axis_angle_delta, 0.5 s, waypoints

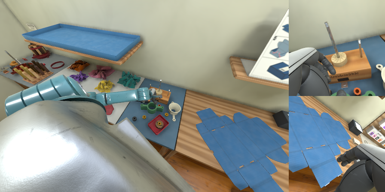R 385 -398 155, 0 0 -100, 100 0 0, 96, tips 15 -12 123, 21 106 124, 4 106 125. L 451 320 131, 28 -29 -91, -71 -70 0, 24, tips 16 -19 106, 17 -73 107, 6 -43 74. Base. Head 47 50. Camera 82 56 699, 44 47 -77, 73 -68 0

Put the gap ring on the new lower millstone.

left position: -9.0 -11.2 -6.3; rotation: -0.60 -0.71 -0.37 1.4; gripper: 1.9; thumb: 0.1 -0.2 0.0; index: 0.0 0.2 0.1; middle: 0.0 0.0 0.0
base: 0.0 0.0 0.0
head: -0.1 0.0
